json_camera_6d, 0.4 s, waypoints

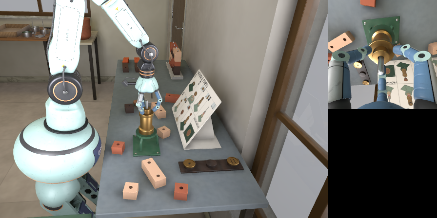R -75 -4 1094, -4 88 48, 48 -40 78, 50, tips 0 -33 146, 29 17 146, -28 16 146. Base. Camera 728, 4 -87 -48
{"arm": {"position": [-0.075, -0.004, 1.094], "rotation": [-0.874, -0.264, 0.408, 0.484, -0.402, 0.777], "gripper": 0.050, "thumb": [0.000, -0.033, 0.146], "index": [0.029, 0.017, 0.146], "middle": [-0.028, 0.016, 0.146]}, "base": [0.000, 0.000, 0.000]}

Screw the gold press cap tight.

{"arm": {"position": [-0.075, -0.004, 1.094], "rotation": [-0.925, 0.152, -0.348, -0.378, -0.458, 0.804], "gripper": 0.049, "thumb": [0.000, -0.032, 0.146], "index": [0.029, 0.017, 0.146], "middle": [-0.029, 0.016, 0.146]}, "base": [0.000, 0.000, 0.000]}
